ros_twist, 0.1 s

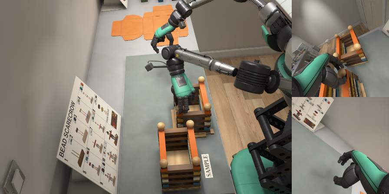R 582 -314 1023, 0 1 -100, 100 0 0, 44, tips 15 17 124, 24 76 125, 7 77 126, -10 40 66, -21 39 60. L 547 91 1013, 2 1 -100, 30 -95 0, 25, tips 15 -26 125, 24 -66 126, 6 -66 125, -10 -40 66, -21 -39 59. Base. Camera 624 979 1886, 4 -74 -67, -100 3 -10

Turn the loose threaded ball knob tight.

right_twist: {linear: {x: 0.000, y: 0.000, z: 0.000}, angular: {x: 0.00, y: 0.00, z: 0.00}}
right_gripper: {position: 0.044}
right_thumb: {thumb_x: 0.000, thumb_y: 0.000, thumb_z: 0.000}
right_index: {index_x: 0.000, index_y: 0.000, index_z: 0.000}
right_middle: {middle_x: 0.000, middle_y: 0.000, middle_z: 0.000}
right_ring: {ring_x: 0.000, ring_y: 0.000, ring_z: 0.000}
right_little: {little_x: 0.000, little_y: 0.000, little_z: 0.000}
left_twist: {linear: {x: 0.000, y: 0.000, z: 0.003}, angular: {x: 0.00, y: -0.01, z: -0.69}}
left_gripper: {position: 0.011}
left_thumb: {thumb_x: 0.000, thumb_y: -0.037, thumb_z: -0.004}
left_index: {index_x: 0.000, index_y: 0.000, index_z: 0.000}
left_middle: {middle_x: 0.000, middle_y: -0.013, middle_z: -0.003}
left_ring: {ring_x: 0.000, ring_y: 0.000, ring_z: 0.000}
left_little: {little_x: 0.000, little_y: 0.000, little_z: 0.000}
cmd_vel: {linear: {x: 0.000, y: 0.000}, angular: {z: 0.00}}
